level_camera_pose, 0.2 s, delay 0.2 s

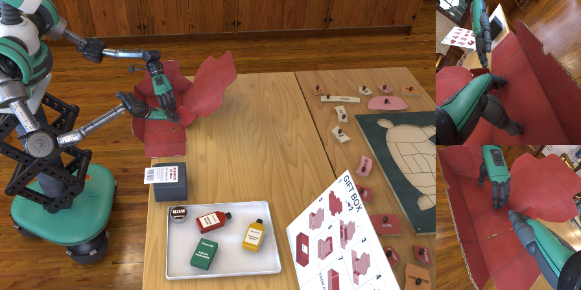R -257 1050 1277, -5 100 4, 70 1 72, 30, tips 55 104 74, 27 144 97, 5 153 102, -18 144 98, -39 121 88. L -246 1077 1475, 15 99 3, -29 2 96, 96, tips 15 11 122, 21 -106 124, 4 -106 125, -13 -107 122, -28 -105 102. Base. Camera 1892, 0 66 75, 100 1 0
R436762569495600504570501572030t500500500i500500500m500500500r500500500l500500500 L439769619515599503471502596096t500500500i500500500m500500500r500500500l500500500 B500500500

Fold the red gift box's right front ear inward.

R428759554488596526576492564030i500500499r500499501l500501497 L439771619514599502472502596096t501496501m500498501l499499500
